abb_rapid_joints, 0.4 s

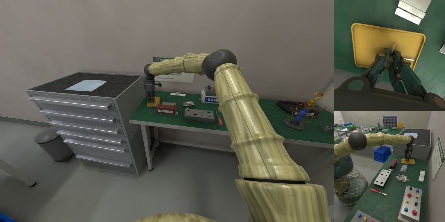R joints 118 13 47 64 -46 -73 -38, 938 -60 25, 0 3 -100, -95 31 1, 12. Torso joints 419. Base. Camera 137 -19 465, 80 -17 -57, -21 -98 0
MoveAbsJ [117.8,12.6,46.9,63.7,-46.3,-73.1,-38.3], vmax, fine, tool0;
g_MoveTo 12.0;
Set_torso [418.9];
Set_base [0.0,0.0,0.0];

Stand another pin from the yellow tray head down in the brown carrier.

MoveAbsJ [117.8,12.6,46.6,64.2,-46.6,-72.3,-38.0], vmax, fine, tool0;
g_MoveTo 0.0;
